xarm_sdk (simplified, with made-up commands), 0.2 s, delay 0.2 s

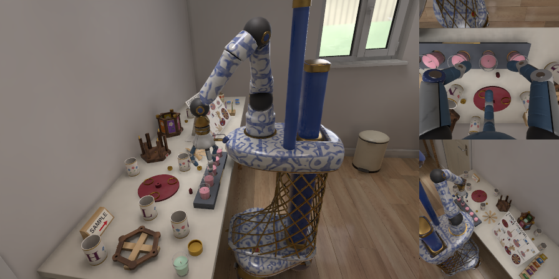R 283 258 957, -2 0 -100, 52 86 -1, 74, tips 0 -45 146, 39 22 146, -39 22 146. Base. Camera 81 1051 1491, 20 -87 -46, -98 -18 -8
arm.set_servo_cartesian([283.2, 258.2, 957.5, -179.6, -1.0, 148.9])
arm.set_gripper_position(440)
arm.move_thumb(0.0, -44.6, 146.4)
arm.move_index(38.8, 22.1, 146.4)
arm.move_middle(-39.0, 22.5, 146.2)
base.move(0.0, 0.0, 0.0)

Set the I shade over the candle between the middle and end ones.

arm.set_servo_cartesian([283.2, 258.1, 957.7, -179.5, -1.0, 148.8])
arm.move_thumb(0.0, -44.4, 146.4)
arm.move_index(39.2, 22.2, 146.4)
arm.move_middle(-39.3, 22.6, 146.3)
base.move(1.1, -7.2, 0.0)
